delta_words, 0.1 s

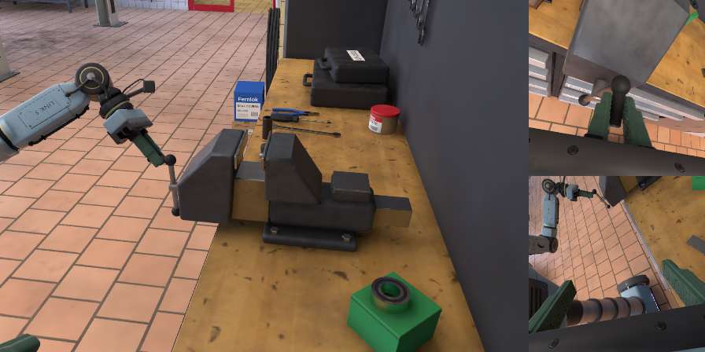R -179 172 157, -5 65 76, 89 38 -26, 110. L -218 435 804, 64 69 -33, -12 -33 -94, 16. Camera 1449, 1 51 86, 100 -2 0

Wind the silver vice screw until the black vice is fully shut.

R right 0 L left 6 down 25 near 52 tipnear 1 close 5
